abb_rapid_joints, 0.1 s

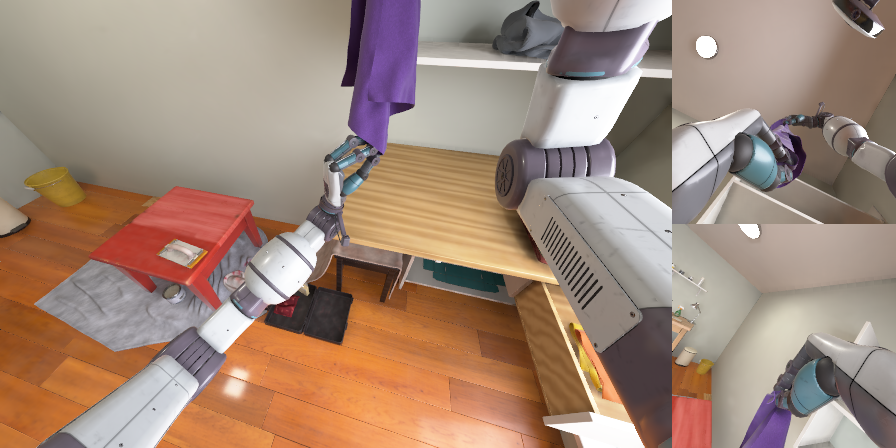R joints 109 16 -9 108 60 -96 13, 692 -65 1487, 45 46 -76, 54 54 65, 0, tips 20 46 154, 31 61 154, 6 61 153. L joints 60 15 -42 92 20 59 36, 686 -87 1117, 23 -79 56, 15 -54 -83, 0, tips 21 -48 154, 30 -64 155, 6 -60 154. Torso joints 402. Base. Head 0 46. Camera 228 0 1354, 69 0 -72, 0 -100 0
T_ROB_R: MoveAbsJ [108.7,16.1,-9.3,107.9,60.5,-95.6,12.6], vmax, fine, tool0;
T_ROB_R: g_MoveTo 0.0;
T_ROB_R: Set_thumb [19.5,45.9,153.7];
T_ROB_R: Set_index [31.3,60.7,154.4];
T_ROB_R: Set_middle [6.5,61.3,153.0];
T_ROB_L: MoveAbsJ [60.3,14.9,-41.7,91.8,20.2,59.3,36.1], vmax, fine, tool0;
T_ROB_L: g_MoveTo 0.0;
T_ROB_L: Set_thumb [20.9,-48.2,153.5];
T_ROB_L: Set_index [30.3,-63.9,155.3];
T_ROB_L: Set_middle [5.7,-60.3,154.0];
Set_torso [402.3];
Set_base [0.0,0.0,0.0];
Set_head [0.0,46.1];

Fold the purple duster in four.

T_ROB_R: Set_thumb [24.9,78.1,140.4];
T_ROB_R: Set_index [28.0,41.0,145.8];
T_ROB_R: Set_middle [6.9,55.2,149.8];
T_ROB_L: MoveAbsJ [60.4,14.8,-41.7,91.8,20.2,59.2,36.1], vmax, fine, tool0;
T_ROB_L: Set_thumb [25.2,-78.8,140.0];
T_ROB_L: Set_index [28.4,-41.7,145.3];
T_ROB_L: Set_middle [6.6,-51.9,149.5];
